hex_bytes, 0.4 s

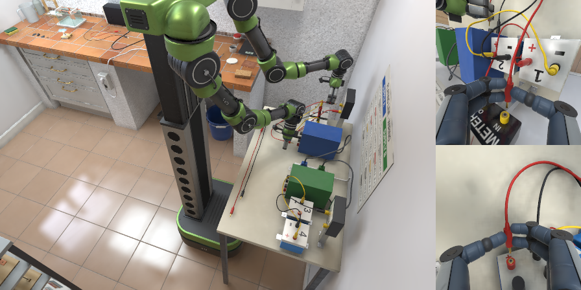R 322 1147 996, 9 97 25, 36 -26 90, 5, tips 0 -11 127, 12 11 130, -12 11 130. L 547 1010 1133, -21 80 -57, 27 61 75, 5, tips 0 11 127, 12 -11 130, -12 -11 130. Base. Camera 1180, -3 76 65, 100 4 0

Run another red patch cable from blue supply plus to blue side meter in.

77D7F67EF8027DB7F6FFF8008008008008008008008008007847E37E7800800800FFF800800800800800800800800800800800800
